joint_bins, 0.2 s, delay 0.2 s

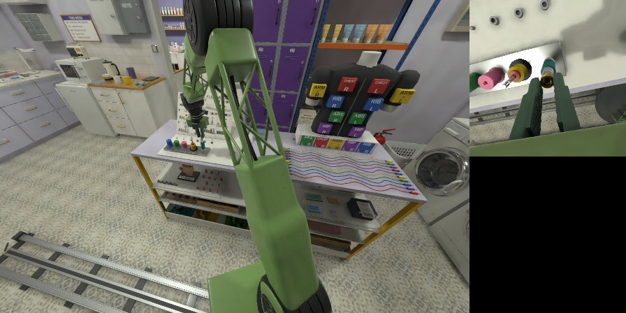R joints -12 33 101 -8 40 46, 847 150 976, 13 -6 -99, -47 -88 0, 17. Torso joints 564. Base. Head -16 40. Camera 22 172 1495, 74 -21 -64, -27 -96 0

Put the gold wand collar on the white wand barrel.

128 128 128 128 127 128 33 128 128 128 128 128 128
